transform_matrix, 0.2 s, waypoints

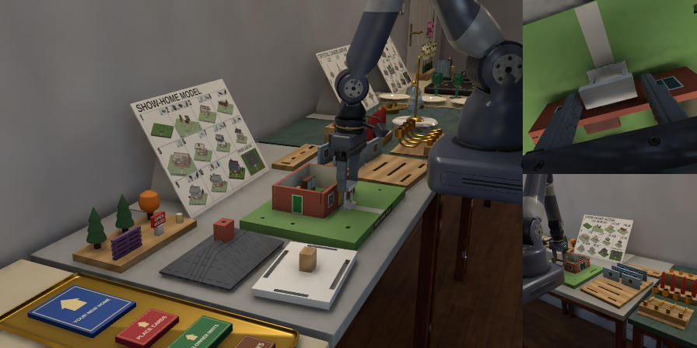R 346 137 83, 1 0 -100, 2 100 0, 67. Base. Camera -65 1354 509, 44 -84 -30, -89 -46 -1
matrix: -1.000 0.023 0.005 0.346 0.023 1.000 0.004 0.137 -0.005 0.004 -1.000 0.083; gripper: 0.067
base: 0.000 0.000 0.000

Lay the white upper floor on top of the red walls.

matrix: -0.983 -0.185 0.005 0.341 -0.185 0.983 0.003 0.190 -0.005 0.002 -1.000 0.113; gripper: 0.049
base: 0.001 0.000 0.000
